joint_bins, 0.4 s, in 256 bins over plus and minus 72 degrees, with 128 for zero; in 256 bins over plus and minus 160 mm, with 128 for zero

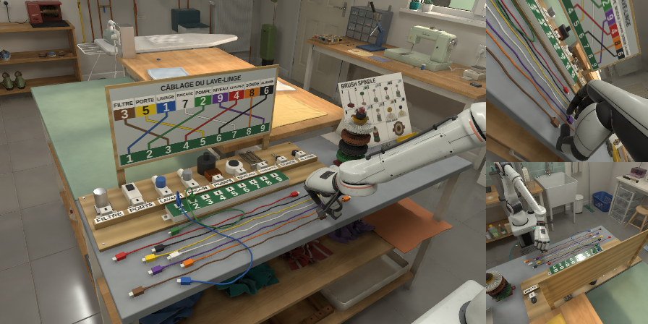R joints -23 7 129 -88 42 68, 574 62 35, 6 -42 -91, 100 -2 8, 12, tips 24 43 154, 25 91 156, 9 62 105, -14 57 94, -30 55 85. Torso joints 401. Base. Camera -19 811 727, 70 -50 -51, -55 -83 6

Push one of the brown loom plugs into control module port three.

128 128 128 127 128 128 22 128 128 128 128 128 128 128 128 128 128 128 128 128 128 128 128 128 128 128
